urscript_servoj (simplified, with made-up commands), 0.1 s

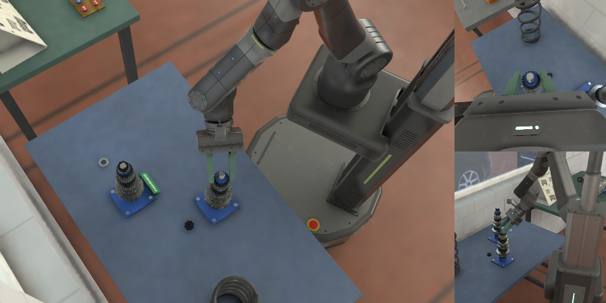R joints -52 41 99 66 47 56, 230 423 222, -41 58 -71, 82 57 0, 41. Torso joints 429. Base. Camera 86 864 1397, 13 -39 -91, -89 -46 7
servoj([-0.9103, 0.7159, 1.7305, 1.1599, 0.8265, 0.9849])
rq_move(160)
set_torso([0.429])
set_base([0.000, 0.000, 0.0000])

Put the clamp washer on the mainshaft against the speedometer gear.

servoj([-0.9092, 0.7132, 1.7299, 1.1557, 0.8276, 0.9888])
set_base([0.000, 0.000, -0.0003])
